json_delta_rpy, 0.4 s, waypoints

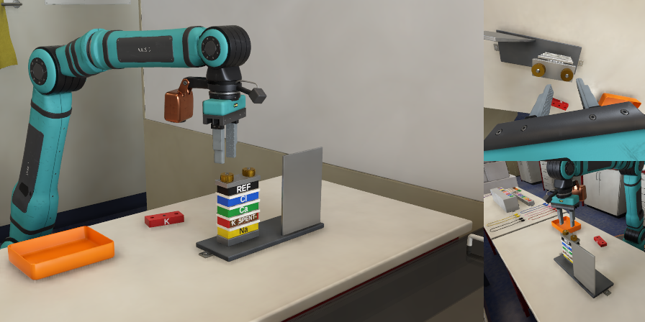R 794 -115 207, 0 0 -100, 6 -100 0, 46. Camera 1418 -1216 521, -45 85 -25, 88 47 0

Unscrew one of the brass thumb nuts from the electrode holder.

{"arm": {"position": {"x": 6.4, "y": -6.7, "z": -38.9}, "rotation": {"roll": 0.0, "pitch": 0.0, "yaw": -0.4}}}
